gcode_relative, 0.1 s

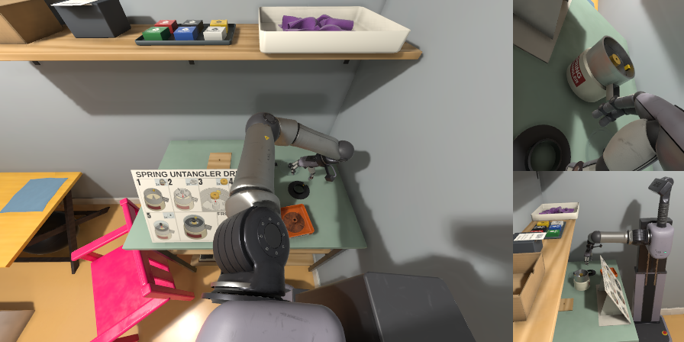R -105 -527 115, 0 1 -100, 91 -42 0, 57, tips 12 5 104, 20 75 106, 5 74 105, -8 34 55. Base. Head -86 52. Camera 53 -78 694, 5 -62 -78, -100 -7 0

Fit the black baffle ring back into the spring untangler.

G91 G1 X-0.2 Y0.4 Z-9.4 A0.0 B0.0 C0.0 S60.4
